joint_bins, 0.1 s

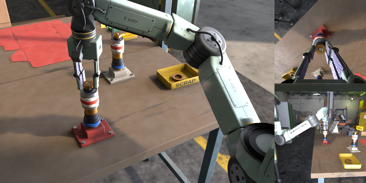R joints 40 118 -75 77 -64 109 -73, 745 37 211, 0 0 -100, 88 47 0, 32. Torso joints 565. Camera 214 524 687, 47 -66 -58, -80 -60 2

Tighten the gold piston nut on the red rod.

128 129 127 127 129 128 173 47 127
